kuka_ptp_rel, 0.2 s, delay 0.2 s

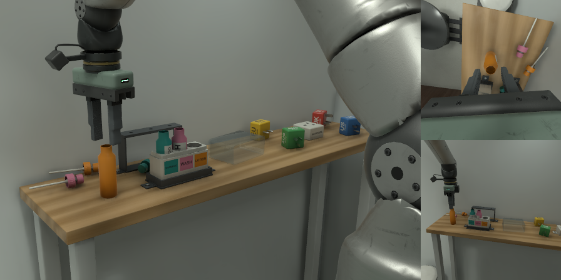R joints 7 37 13 87 -9 57 -96, 619 20 119, 0 0 -100, 97 26 0, 39. Torso joints 522. Camera -118 373 343, 75 -61 -28, -63 -78 1

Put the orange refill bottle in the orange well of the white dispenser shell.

PTP_REL {A1 -0.06, A2 0.23, A3 -0.04, A4 0.09, A5 -0.06, A6 -0.32, A7 0.08}
